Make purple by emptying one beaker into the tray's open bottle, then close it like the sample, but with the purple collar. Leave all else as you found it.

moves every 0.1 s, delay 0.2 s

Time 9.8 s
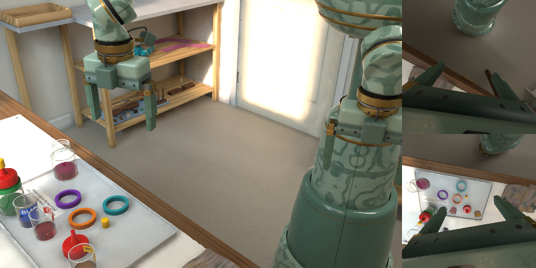C530 R461590420500600500593500463110e474503483 L571605397501600500593499463110e635536427

hold
R500497500 L500496499499500500500
R500492500 L499490496497500501500
R500482500 L497479491494500503500
R500472500 L495468486490500504500
R500463500 L493458482487500505500
R500456501 L492451479485500506500
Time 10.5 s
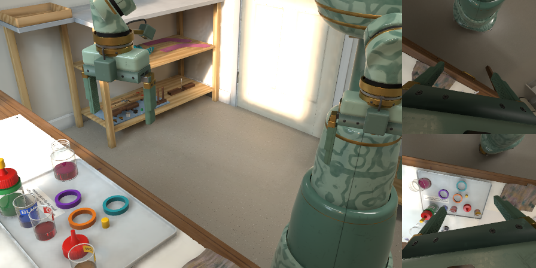C530 R461584420500600500593500463110e472499485 L570597393497600492593500463110e637537428

R500456501 L492448478484500506500e503500499
R501460500 L492448478484500506500e501500496
R501469499 L492449478484500506500e499500495
R501480500 L492453480486499506500e497499494
R500489500 L494462484488499504500
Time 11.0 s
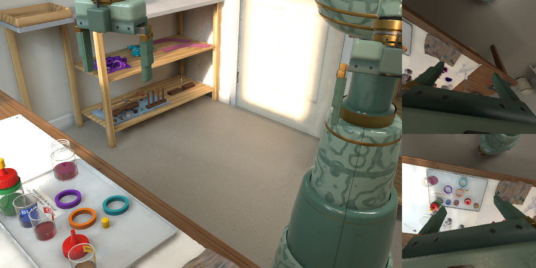C530 R461563420500600500593500463110e467488489 L566571382486593465593500463110e638537428

L496475489492500503500
L498487494496500502500
hold
L500499500499500500500
hold
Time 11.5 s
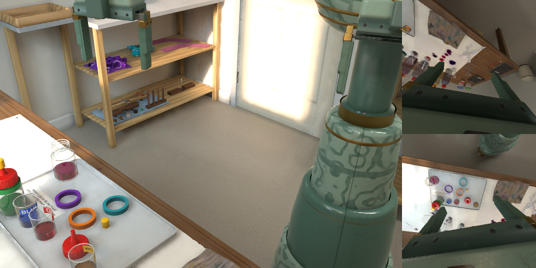C530 R461561420500600500593500463110e466487489 L564559377482587454593500463110e637536426

hold
L500499500e501500494
Le505499485
Le506498482
hold
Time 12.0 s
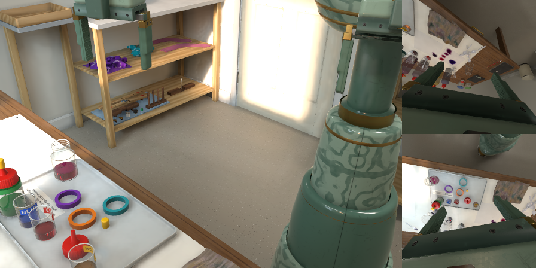C530 R461561420500600500593500463110e466487489 L563559377482587453593500463110e638536424

hold
L500500501
hold
hold
hold
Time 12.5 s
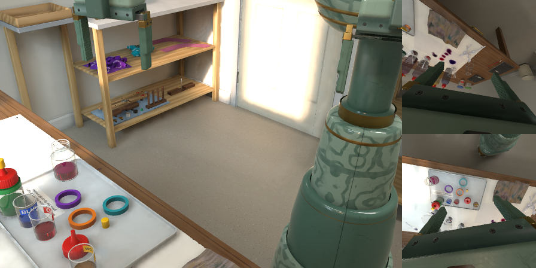C530 R461561420500600500593500463110e466487489 L563559377482587453593500463110e639536421

B500498499
B500494497
B500490494
B500485492
B500480489
B500476487
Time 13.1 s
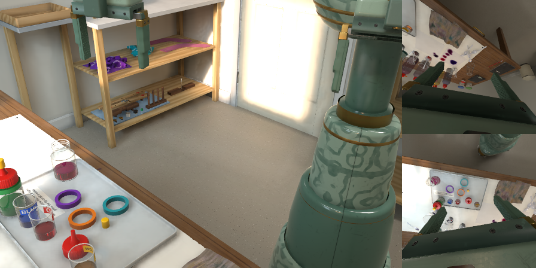C530 R458560423500600500592500462110e463487493 L560559378481587454593500462110e635536422

B500472485
B499469483
B499465480
B499462479
B499459477
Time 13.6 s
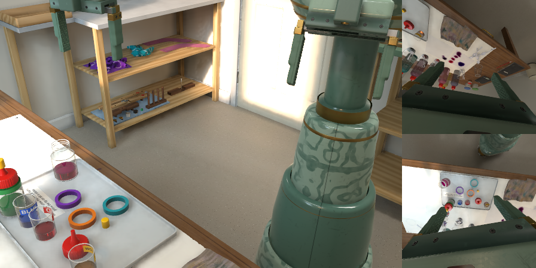C530 R443561436500600501590500457110e451487506 L543559386479587455590500457110e618536426

B499457476
B499455475
B499454475
B499453475
B499452474
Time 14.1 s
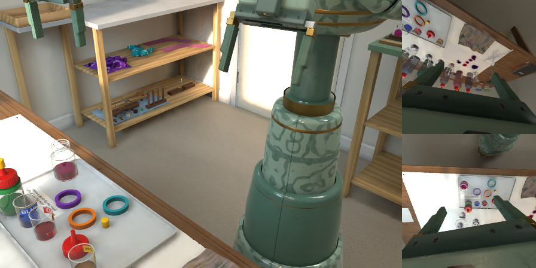C530 R421561458500600500586500449110e435487528 L516559400475587457586500450110e594536433

B499453474
B499453473
B499454474
B499455475
B499457477
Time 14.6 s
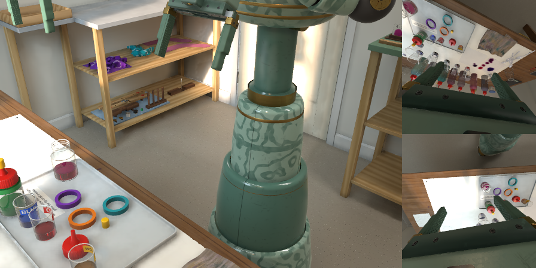C530 R399561485500600500581500441110e419487554 L488559419471587459581500442110e569536444

B500459478
B500462479
B499465480
B499468483
B500471485
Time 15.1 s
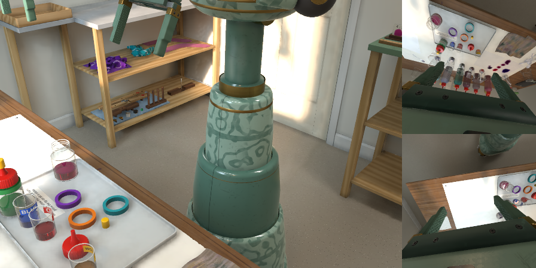C530 R382561510500600500576500435110e408487576 L464559437468587462576500435110e548536455

B500476487
B500481489
B500485491
B500489493
B500493496
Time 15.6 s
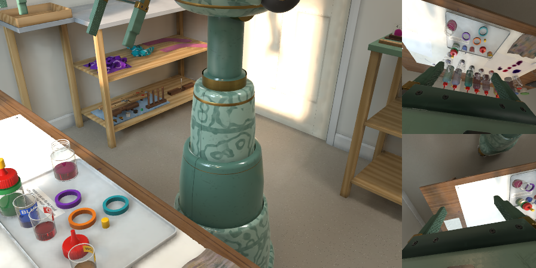C530 R372561526500600500573500431110e402487589 L451559448466587463573499432110e537536462

hold
hold
hold
hold
R500503501 L500503501
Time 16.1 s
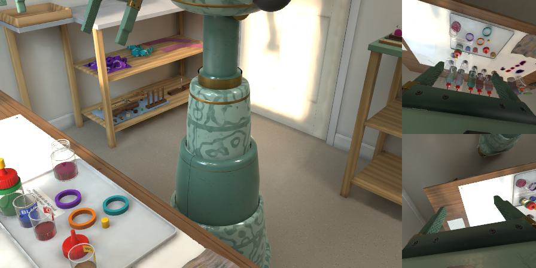C530 R371561529500600500572500431110e401487591 L449559451466587464572500431110e535536463

R500507501e500506500 L500507501e500507500
R500511500e499511500 L500511500e499513501
R501514499e499515500 L501514499e499518501
R500518500e499517500 L500518500e499520500
R500522500e499521500 L500522500e500522500
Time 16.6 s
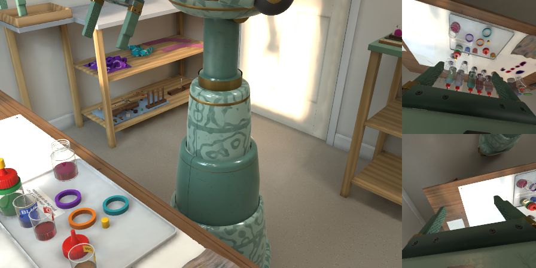C530 R371564529500600500572500431110e401491591 L449563451466587464572500431110e535541463

R500526500e500523499 L500526500e501523499
R501527500e500524499 L500528500e502522498
R500524500e500522499 L501524500e501522499
R500522500e499521500 L501522500e500522499
R500522500e499521500 L500522501e500522500
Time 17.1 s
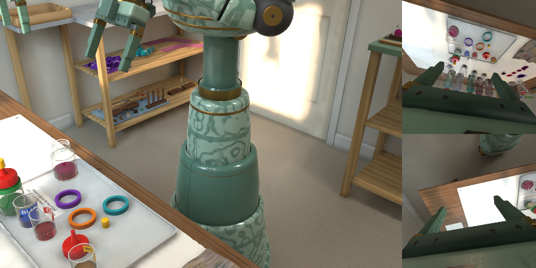C530 R371577529500600500572500431110e401503591 L449576450466587464572499431110e536552462

R501520500e499520500 L500521500e499522500
R500520500e499520500 L500520500e499522501
R500522500e499521500 L500521500e500522500
R501522500e499521500 L501521500e500522500
R501522500e499521500 L501522500e500522500
